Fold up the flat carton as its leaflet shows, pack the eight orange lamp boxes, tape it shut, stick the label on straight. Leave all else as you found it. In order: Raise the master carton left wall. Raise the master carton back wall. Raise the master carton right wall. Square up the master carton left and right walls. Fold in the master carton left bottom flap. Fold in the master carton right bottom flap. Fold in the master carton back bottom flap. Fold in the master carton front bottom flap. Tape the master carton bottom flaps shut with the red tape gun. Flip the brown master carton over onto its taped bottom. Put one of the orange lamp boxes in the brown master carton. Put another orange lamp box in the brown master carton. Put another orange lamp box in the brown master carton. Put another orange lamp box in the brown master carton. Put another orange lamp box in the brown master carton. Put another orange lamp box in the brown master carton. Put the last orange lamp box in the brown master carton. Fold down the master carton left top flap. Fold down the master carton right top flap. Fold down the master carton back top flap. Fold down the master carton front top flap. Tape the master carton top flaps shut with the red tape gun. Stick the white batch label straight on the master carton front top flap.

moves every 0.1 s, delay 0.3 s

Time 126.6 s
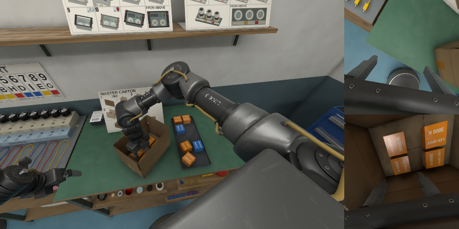C546 R462658334507600496555500584072e508557348 L390645293494594532588490546110e353547236 E471545

R546487556507514502500
R551502563509517502500
R552505565509518503497
R551507564510519504500
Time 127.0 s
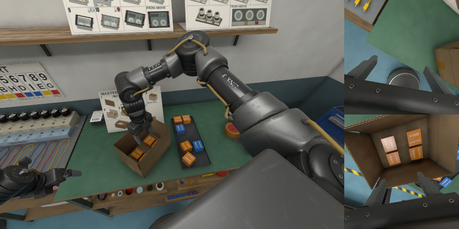C546 R471634343506600497558499581072e522538353 L390645293494594532588490546110e354547236 E471545

R550511562510519505500
R549517561510519505500e547512505
R549524561509519506500
R547531559509519506500
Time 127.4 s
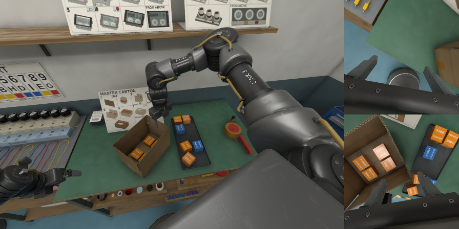C546 R491635368503600509577493563072e544538358 L390645293494595532588490546110e353547236 E471545

R545537557509518507500
R543542555510518508500
R541544552509517508497e526543497
R535544543507513506500e515542497
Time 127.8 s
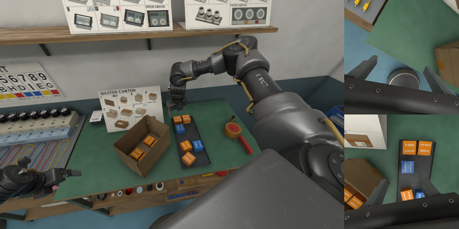C546 R510643393499598520591493540069e561545360 L390644293494594532588490546110e353547236 E471545

R527544533505508504500e503536497
R514540519
R504532507
R498519500
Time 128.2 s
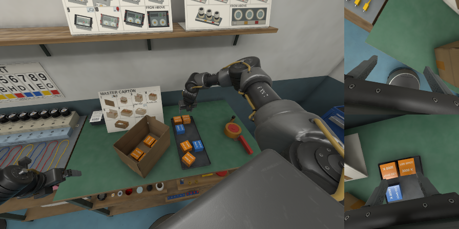C546 R526659412496595531598498519068e571561359 L390645293494594532588490546110e353547236 E471545

R498507499
hold
hold
hold
